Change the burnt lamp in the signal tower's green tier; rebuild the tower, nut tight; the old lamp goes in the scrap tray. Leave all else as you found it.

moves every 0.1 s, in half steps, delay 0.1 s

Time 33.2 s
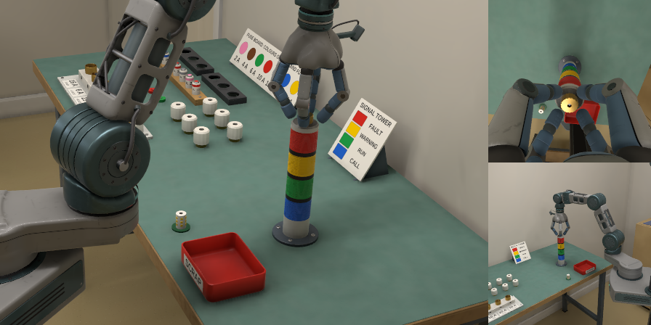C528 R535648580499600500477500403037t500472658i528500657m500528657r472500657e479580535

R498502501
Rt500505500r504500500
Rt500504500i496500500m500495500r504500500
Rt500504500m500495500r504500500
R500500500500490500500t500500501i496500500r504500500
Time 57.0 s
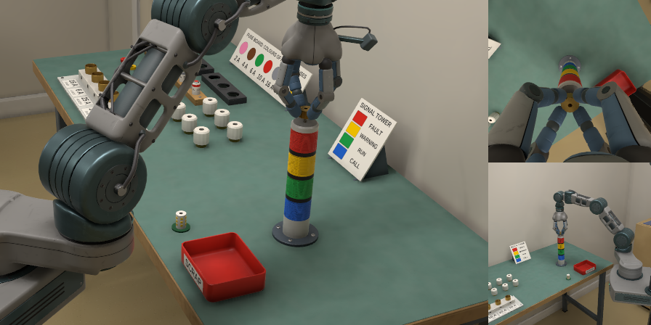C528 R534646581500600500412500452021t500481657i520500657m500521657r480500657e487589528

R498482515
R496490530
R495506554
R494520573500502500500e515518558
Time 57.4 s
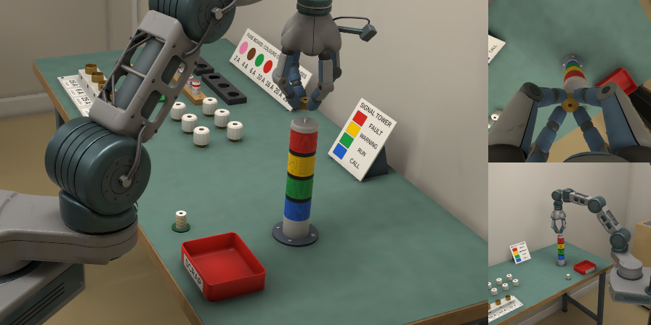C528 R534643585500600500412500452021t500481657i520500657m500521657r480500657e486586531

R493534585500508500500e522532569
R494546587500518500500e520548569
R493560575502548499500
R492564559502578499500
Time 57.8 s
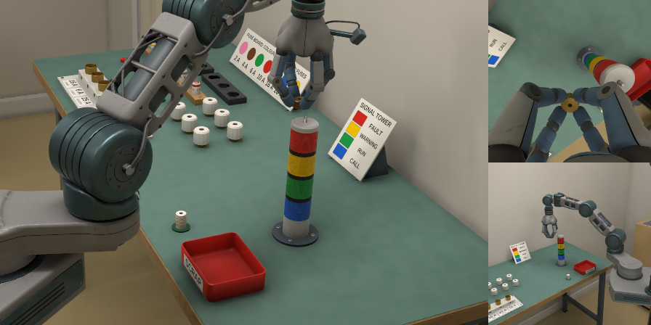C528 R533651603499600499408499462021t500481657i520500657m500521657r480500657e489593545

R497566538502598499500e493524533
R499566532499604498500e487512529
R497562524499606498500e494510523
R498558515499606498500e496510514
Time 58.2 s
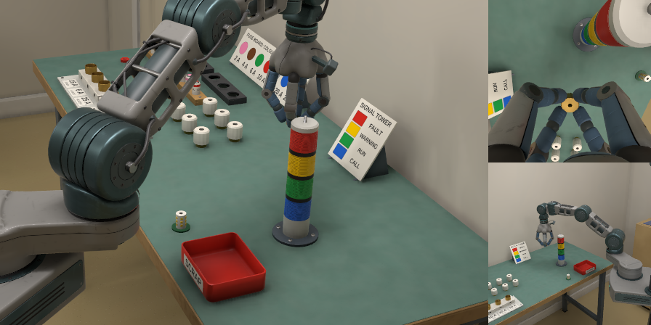C528 R532666611500600500405500532021t500481657i520500657m500521657r480500657e488600553

R499558511500608500500
R499556513502608499500
R501556510502606499500
R498556507500606500500
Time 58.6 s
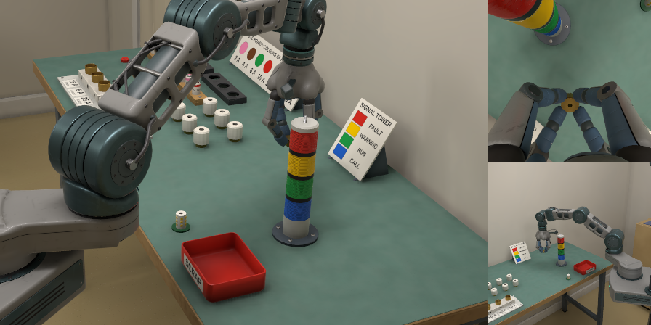C528 R532680614500600500465500594021t500481657i520500657m500521657r480500657e489603557

R499554504500608500500e505518511
R499552504500608500500
R501552502500606500500t500511495i483500491m499481491
R499552504500606500500m499481491
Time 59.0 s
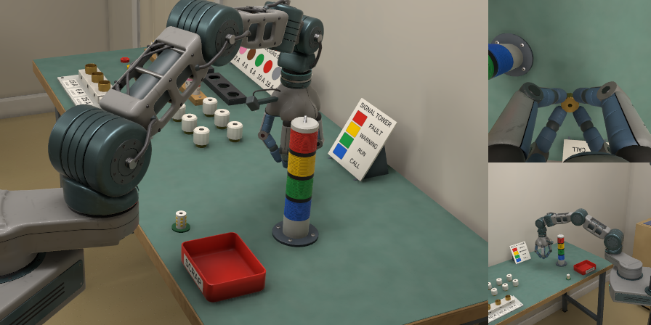C528 R532690615500600500534500594021t500481657i520500657m500521657r480500657e489606559

R499552502500602500500m499481491
R500546500502596499500m499481491
R499536498500578500500m499481490e506516505
R500528500500554500500m499481490
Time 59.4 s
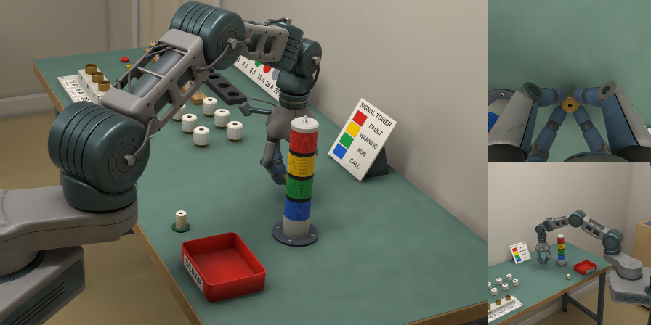C528 R531701615500600500588500548021t500481657i520500657m500521657r480500657e490609562

R500528500499528498500m499481490
R500530500m499481490
R499524502502502499500m499481490
R500518500m499481490
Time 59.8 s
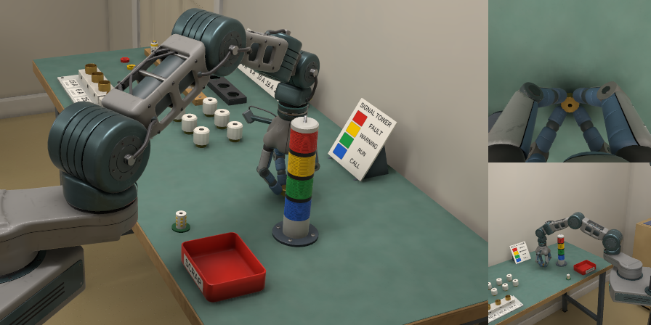C528 R531707615500600499595500531021t500481657i520500657m500521657r480500657e491612564

Rm499481490
R500502500500498500500t500509496i487500493m499486493r513500493
Rt500503499i495500498m500495498r505500498
Rt500499500i501500500m500501500r499500500
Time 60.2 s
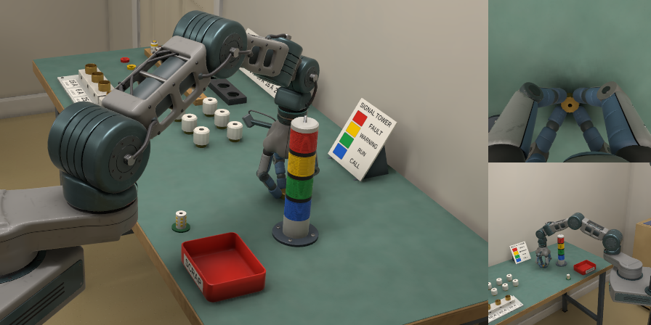C528 R531709616500600500595500531022t500481657i521500657m500521657r480500657e491613564

Rt500497500i503500500m500503500r497500500
Rt500495500i505500500m500505500r495500500
Rt500489500i511500500m500510500r489500500
Ri508500500m500508500r491500500
R500500500t500494500m500505500r495500500
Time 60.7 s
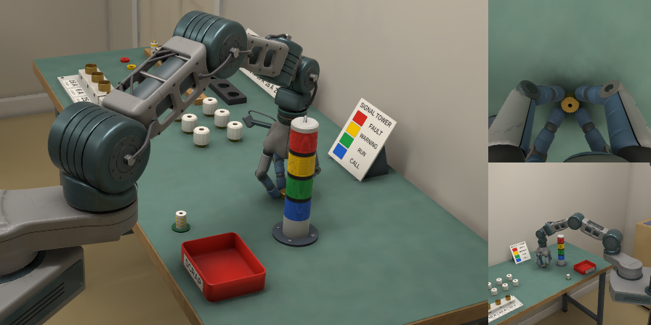C528 R531709615500600500595500531034t500474658i526500657m500527658r474500657e491613564

R500498500t500499500m500501500
R500490500
R502478499t500494500i506500500m500506500r494500500
R502466501502502499500t500490500i510500500m500510500r490500500
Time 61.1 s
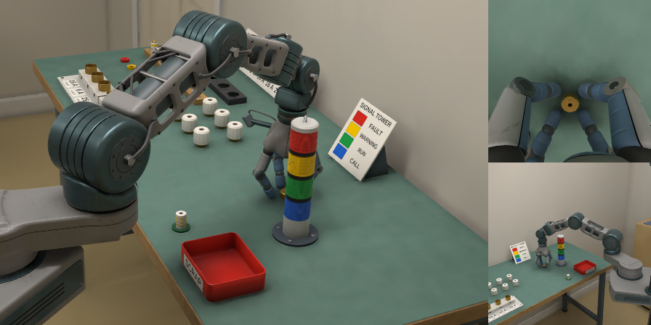C528 R531708615500600500595500531044t500469658i531500657m500532658r469500657e491612564

R503456503
R506436505503504497500
R509418508507508496500
R508404506507508496500
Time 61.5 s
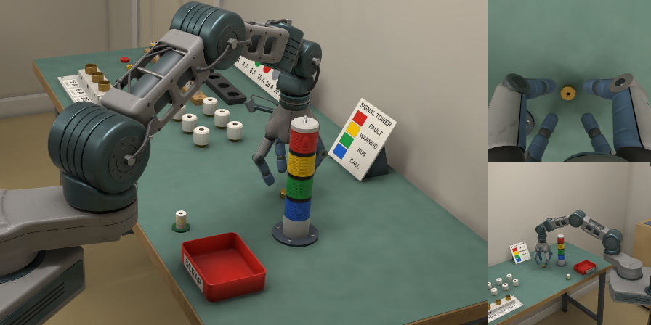C528 R533696617502600503596498529063t500459658i541500657m500541658r459500657e489605561

R509398502507508496500
R506398500507508496500
R507398494507508496500e490466472
R507398488507508496500
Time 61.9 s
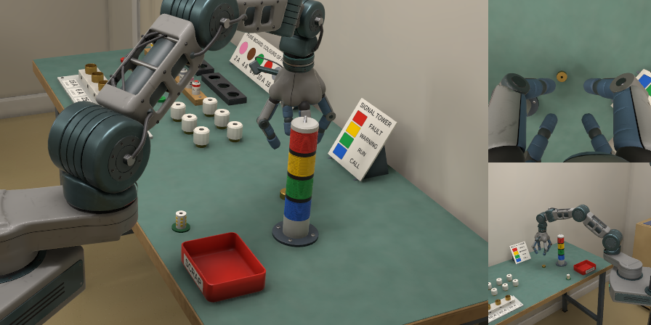C528 R534677617505600507597493523064t500459658i541500657m500541658r459500657e487598557

R508400479507508496500
R505406467505508496500
R503412451505506496500
R501428433504504499500
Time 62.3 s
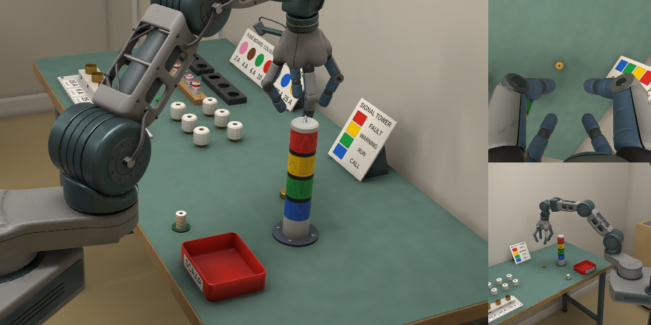C528 R536655613509599512598489517064t500459658i541500657m500541658r459500657e484590549

R499446417502504499500
R497464409500502500500
R494476406
R494492414
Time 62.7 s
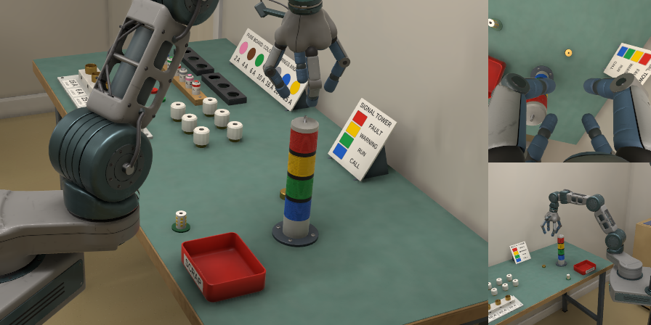C528 R536643596511598514598487514064t500459658i541500657m500541658r459500657e479581534

R496506428e489486441
R498526457
R500546477
R500568494
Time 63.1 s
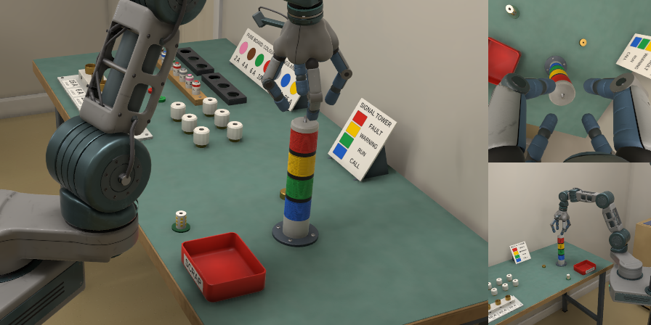C528 R535644581511598514598487514064t500459658i541500657m500541658r459500657e476577522

R500582500
R500584500
R500574500
R500554500
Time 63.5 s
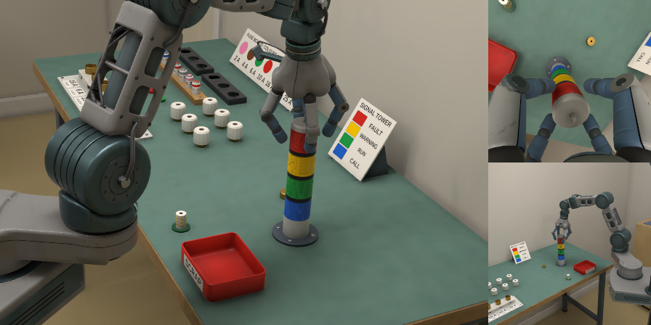C528 R535660580510599514598488514064t500459658i541500657m500541658r459500657e478578522

R499532498
R500514500
R500504500
hold
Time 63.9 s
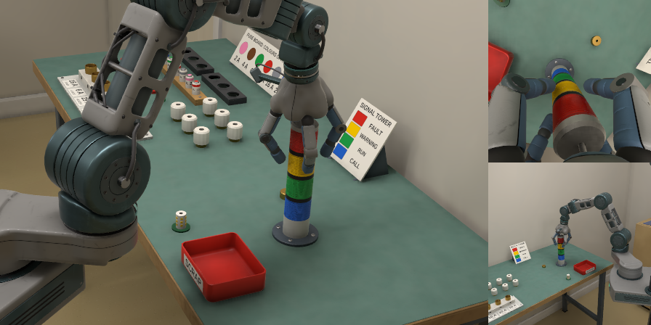C528 R535668580510599514598488514064t500459658i541500657m500541658r459500657e480580524

hold
Rt500505500i496500500m500494500r505500500
hold
Rt500505500i496500500r505500500
Rt500505500i496500500m500494500r505500500
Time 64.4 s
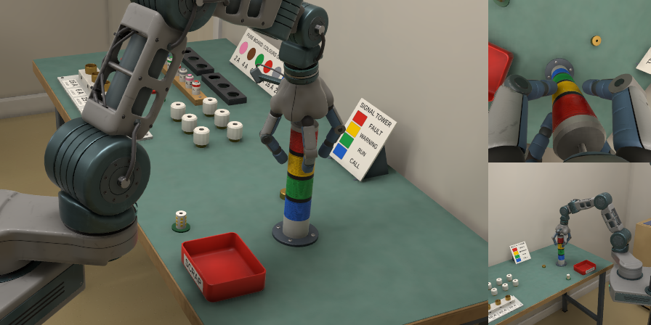C528 R535669580510599514598488514055t500463658i538500657m500537658r463500657e480580524

Rt500505500i496500500m500494500r505500500
Rt500505500i496500500m500494500r505500500
Rt500500499i496500500m500498500r505500500
R500498500i496500501m500500499r499500500
R500492500t500503499i499500500m500496499r502500499
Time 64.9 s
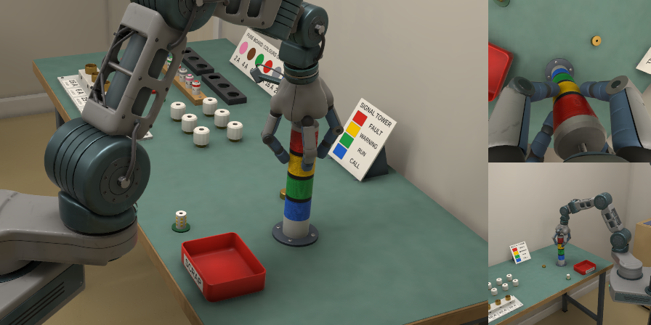C528 R535668580510599514598488514047t500466658i534500657m500533658r467500658e480580524

R500482500t500507499i495500498m500491497r507500498
R500464500t500510498i491500496m500486496r513500496
R498450501t500510497i488500495m500485495r514500495
R498442501i489500496
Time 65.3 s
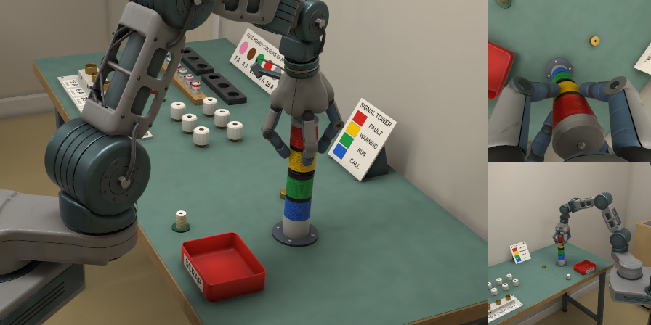C528 R535665580510598514598488514045t500468658i533500657m500532658r468500658e479579523

R500440500m500486495
R500438500
R500438500
R500436500
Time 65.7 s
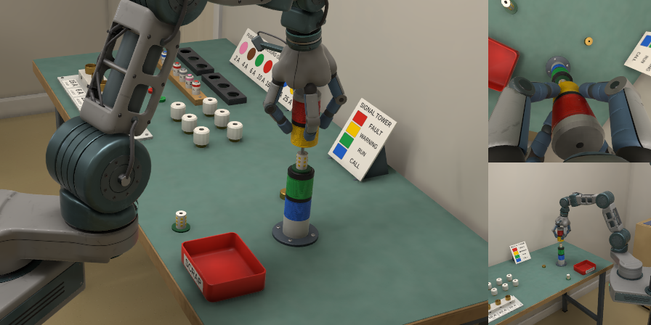C528 R535652580510598514598488514044t500468657i532500657m500531658r468500658e476577522

R501436502
R495448504
R485464506500498500500e498502499
R463484517500492500500
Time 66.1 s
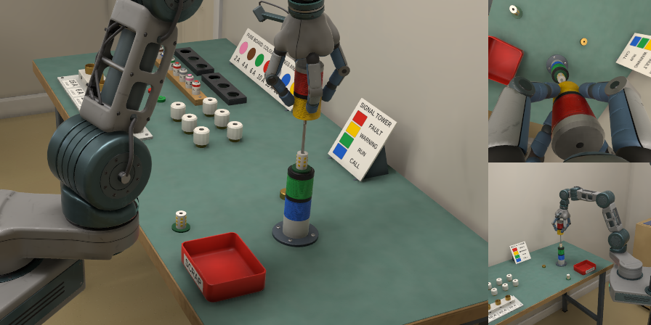C528 R534639580510598514598488514044t500468657i532500657m500531658r468500658e475576522

R441500525500488500500
R427516536500488500500
R423530537500486500500
R432554530498488501500
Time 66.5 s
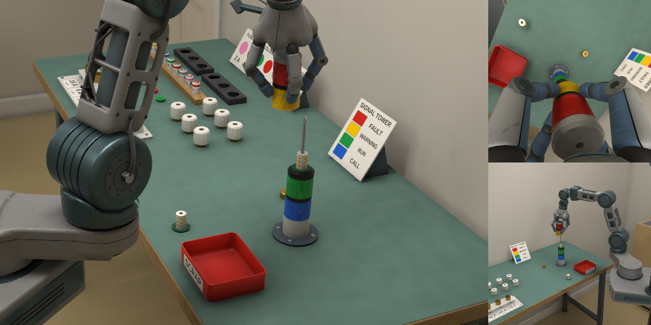C528 R523638586510598515597487521044t500468657i532500657m500531658r468500658e470575521

R443576525501490502500
R458594520501492502500
R470602513500494500500
R478606511500496500500
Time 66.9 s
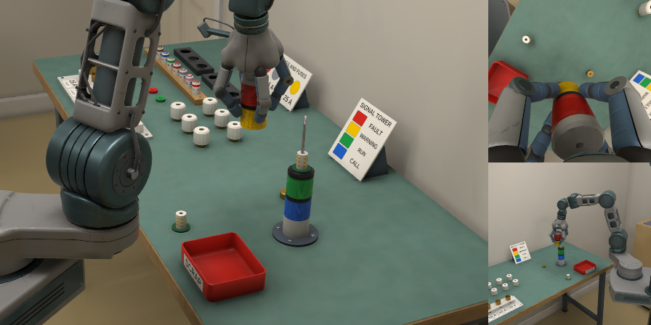C528 R511654591508599515595488529044t500468657i532500657m500531658r468500658e467574523

R483608507
R489610505502498499500e523524531
R492608502502498499500
R496606499
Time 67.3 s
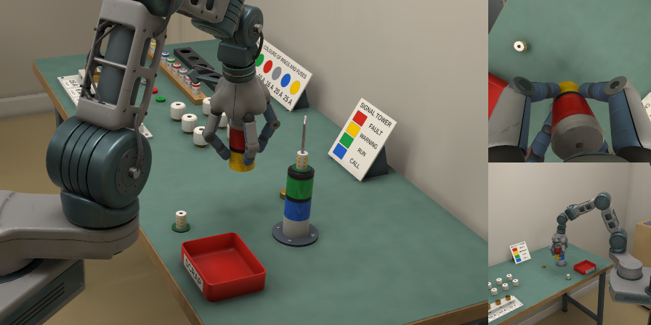C528 R507677594508599515594488531044t500468657i532500657m500531658r468500658e470578529

R498600501
R501582502
R500558500
R499536498
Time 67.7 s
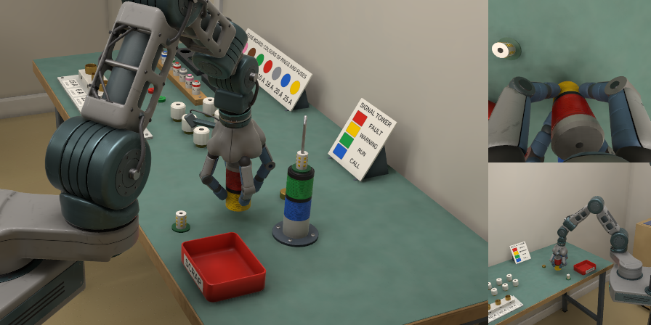C528 R506698594508599515594488531044t500468657i532500657m500531658r468500658e475584538

R499522498
R502510499
Rt500506498i492500497m499490496r510500496
R500502500t500502499i497500499m500496499r503500499
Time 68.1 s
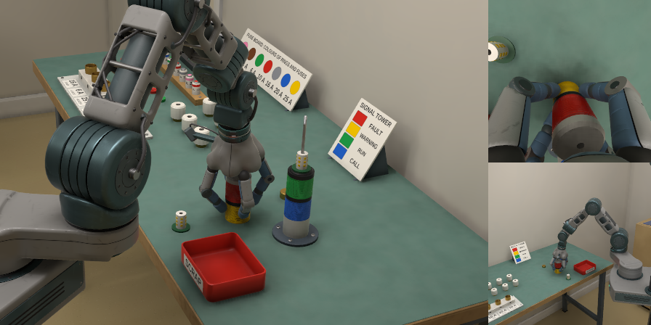C528 R506704593508598516594488531044t500468657i532500657m500531658r468500657e477587541

R500502500500498500500t500499500i501500500m500501500r499500500
Rt500497500i503500500m500503500r497500500
Rt500495500i505500500m500505500r495500500
Rt500491500i510500500m500510499r490500500
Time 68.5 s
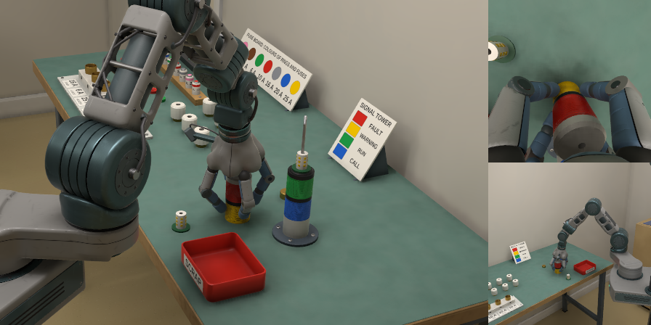C528 R506704594508598516594488532049t500466657i535500657m500534658r466500657e477587541

Rt500493500i506500500m500508499r493500500
Rt500496500m500505500
R500496500m500501500
R500486500
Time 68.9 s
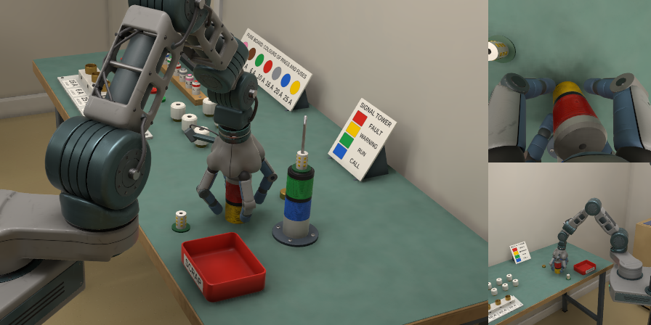C528 R506704593508598516594488532065t500458657i541500657m500542657r459500658e477587540

R500472500
R500448500
R500424500500502500500i501500500r499500500
R500406500
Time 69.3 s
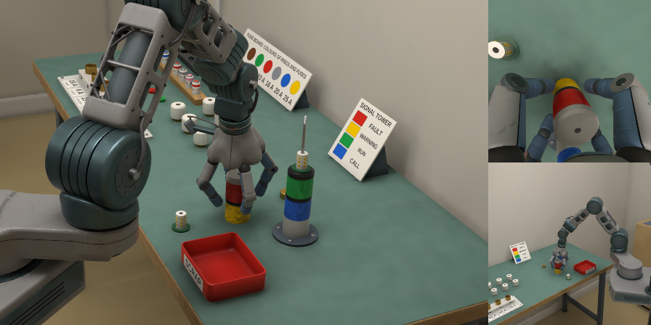C528 R506698594508598516594488532065t500458657i541500657m500542658r459500658e475584538

R501396498
R505392488502502499500
R511398474507504496500
R521414450513508494500
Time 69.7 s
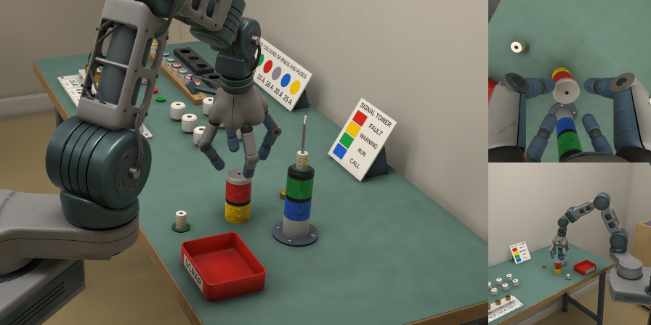C528 R507673592509598517594486530065t500458657i542500657m500542658r458500658e468575523

R531434428516510491500
R540458416521512488500
R544480416523514487500
R551500439519514488500e490500438
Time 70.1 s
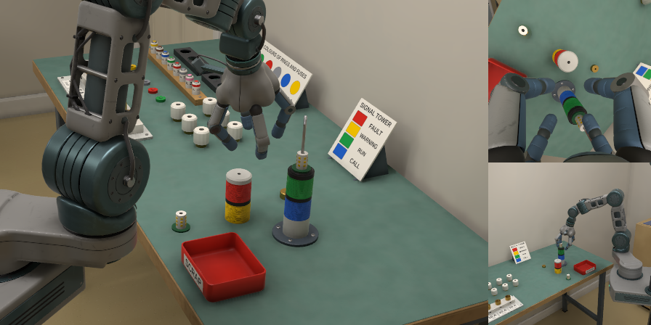C528 R513661579517595528595477521065t500458657i542500657m500542658r458500658e462572508

R558514469516512489500
R562526507512508492500
R564532534508506493500
R553532545
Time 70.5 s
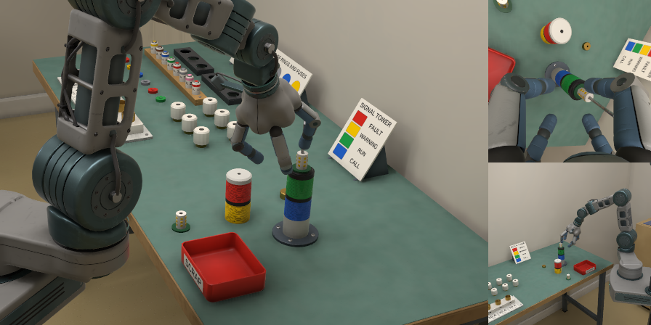C528 R525663572527589538594468510065t500458657i542500657m500542658r458500658e464572501

R538528539
R520524525
R508528512
R501536504502500499500
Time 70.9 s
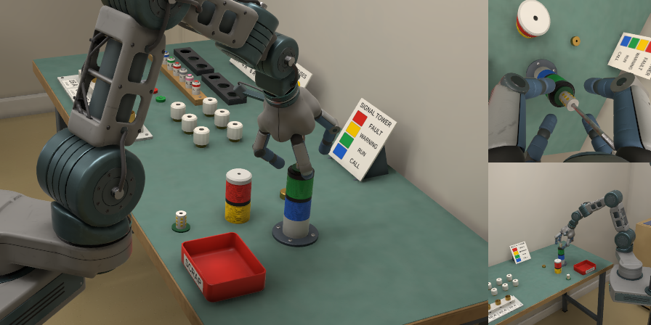C528 R534670579528588538594466508065t500458657i542500657m500542658r458500658e472575510

R498544501
R500540500
R500532500
R499518498
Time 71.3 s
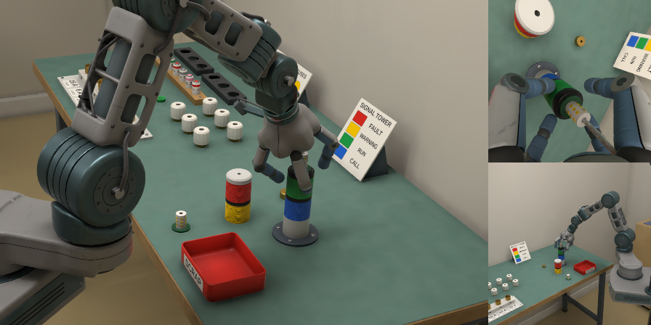C528 R534678580528588539594466508065t500458657i542500657m500542658r458500658e475577514

hold
hold
hold
Rt500505500i496500500m500495500r505500500
hold
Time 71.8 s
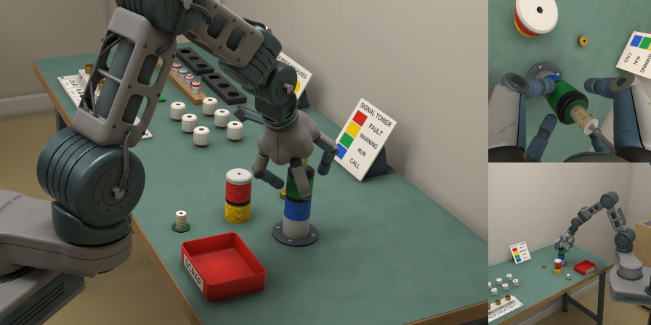C528 R534680580529588539594466508065t500458657i542500657m500542658r458500658e476578514

Rt500505500i496500500m500495500r505500500
Rt500505500i496500500m500495500r505500500
Rt500505500i496500500m500495500r505500500
Rt500505500i496500500m500495500r505500500
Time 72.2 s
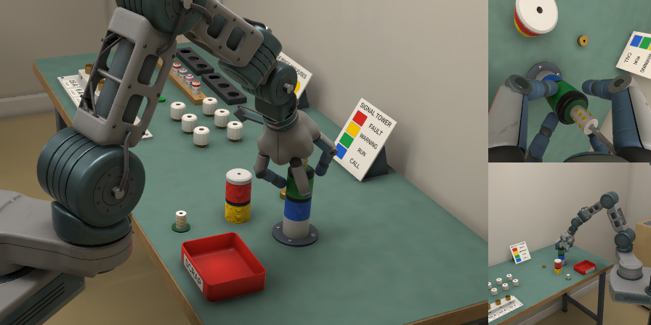C528 R534680580529588539594466508053t500464657i538500657m500536657r463500657e476578514

Rt500499500i496500500m500499500r501500500
R501498502i496500501
R501492502t500504499i498500500m500495499r505500499
R500482500t500508498i494500498m500491497r510500497
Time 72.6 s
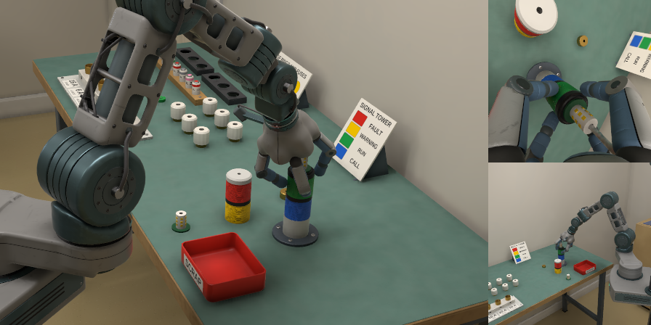C528 R534680580528588539594466508051t500464658i534500658m500535658r464500658e476578514

R500464500t500511497i489500495m500486495r515500495
R500448500i488500495
R500434500
R500428500
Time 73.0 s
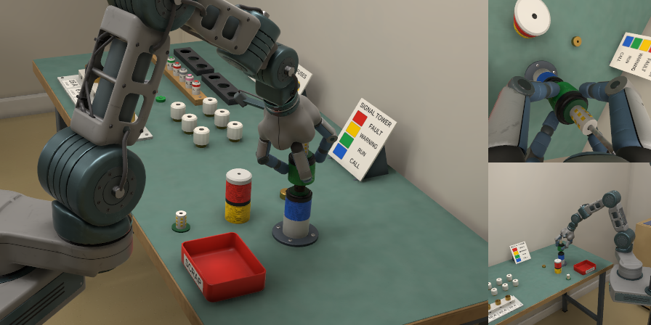C528 R534671580529587539594466508047t500467658i532500657m500533657r466500658e473576512

R500426500
R500426500
R500422500
R500420500498500501500
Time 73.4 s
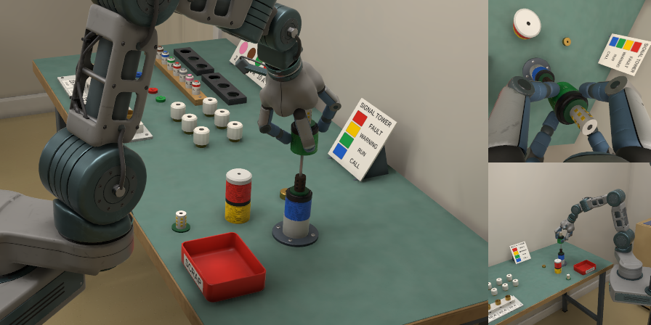C528 R534655580529587539594466508047t500467658i532500657m500533657r466500658e468573507

R501420502496500501500
R502428501
R505446494499502502500
R511468480501504502500
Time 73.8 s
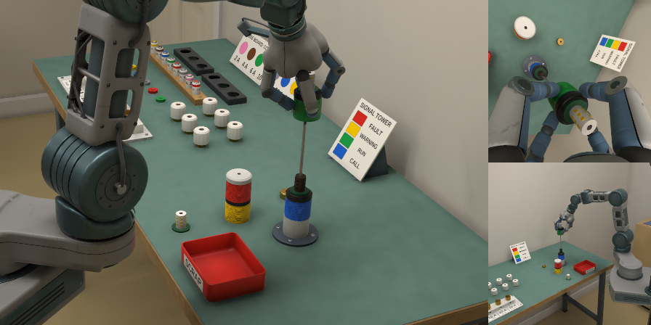C528 R535638579528588537594467508047t500467658i532500657m500532657r466500658e465572506

R522490460500510500500e502500479
R533506441500516500500
R538520431500518500500
R538532431500518500500i491500497
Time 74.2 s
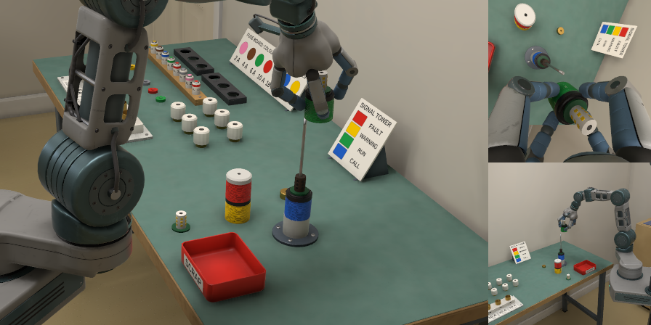C528 R541638568531588535594467498047t500467658i532500657m500532657r466500658e465572501

R532558439500516500500
R529580448500514500500
R522596460500510500500
R515602473499506498500
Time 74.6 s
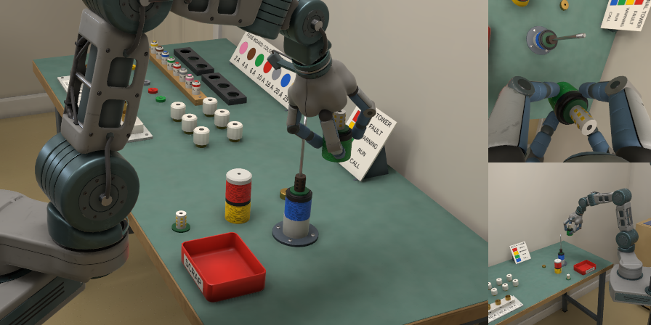C528 R547651558534589532594468489047t500467658i532500657m500532657r466500658e466572499

R509604481499504498500
R506606486500504500500
R505608490
R503608495500502500500e551532525
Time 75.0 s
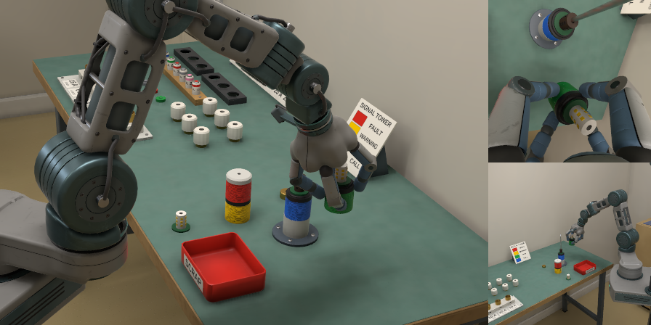C528 R549674554535589530594467486047t500467658i532500657m500532657r466500658e474575502

R501606498e551536527
R499598498e550538527
R498578501e540534524
R498558501
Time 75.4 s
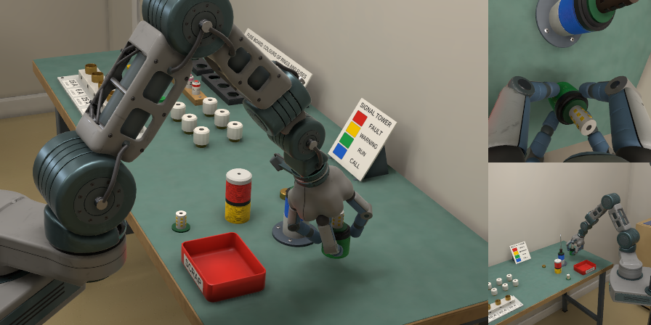C528 R549696553535589530594468486047t500467658i532500657m500532657r466500658e485583507

R498536501
R501522502
R501510502
Rt500507497i493501498m500491497r511501496
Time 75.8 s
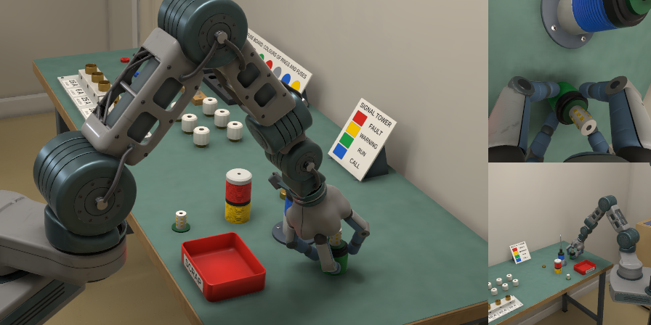C528 R549703553536588530593467486047t500467658i533500657m500533657r466500658e490587510

Rt500502499i498500499m500497499r503500499
Rt500499500i501500500m500501500r499500500
Rt500497500i503500500m500503500r497500500
Rt500495500i505500500m500505500r495500500
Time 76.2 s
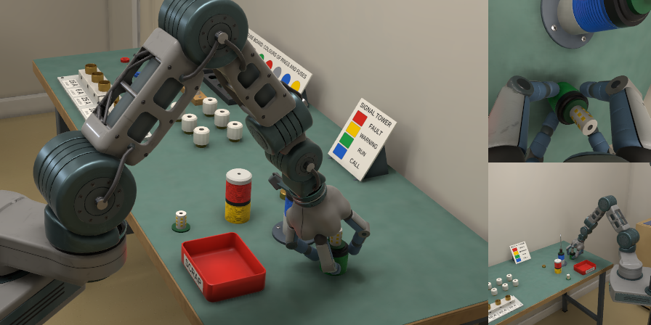C528 R549703553535589530593467486051t500465657i535500657m500535657r465500658e490587511

Rt500491500i509500500m500508500r491500500
Rt500493500i506500500r494500500
Rt500497500m500504500
R500498500
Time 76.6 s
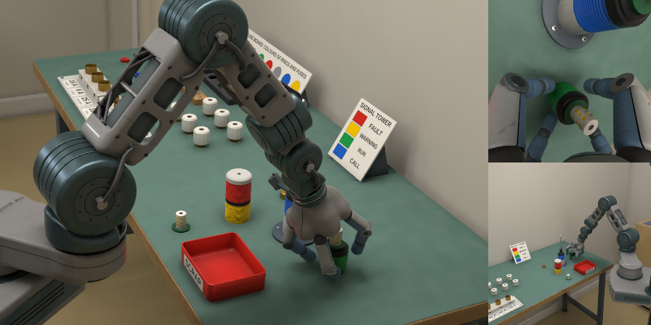C528 R549703553535589530593467486065t500457657i542500657m500542657r458500658e490587511

R500488500
R498474499
R498452499499500498500
R500434500
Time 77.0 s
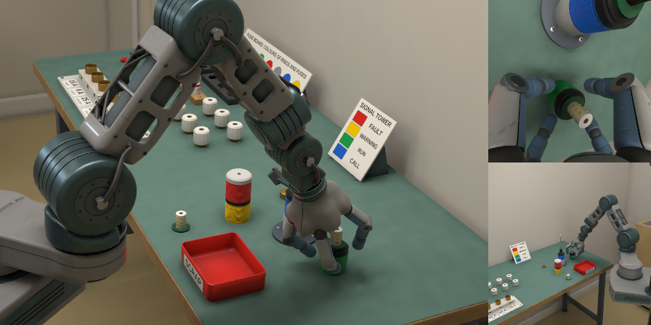C528 R549700553536588530593467486065t500458657i542500657m500542657r458500658e489586510

R501428502
R498434501t500505500i496500500m500495500r506500500
R491444505500496500500
R476452511500492500500t500505500i496500500m500495500
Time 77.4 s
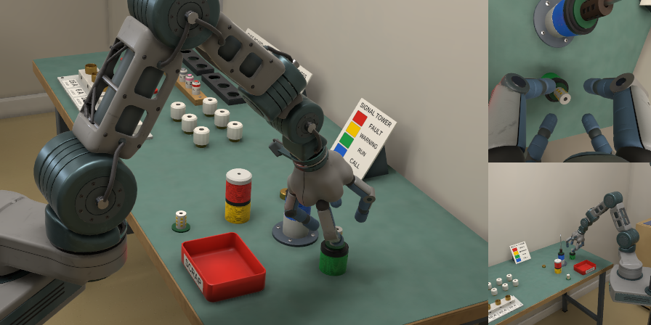C528 R549685553536588530593466486061t500460657i540500657m500540657r460500658e481579506

R455452524500488500500t500502500m500497499r504500499
R437450533500484500500t500505499i493500499m500492498r508500498
R429454541502480499500t500501500i499500500m500499500r501500500
R432462547502480499500t500499500r498500500
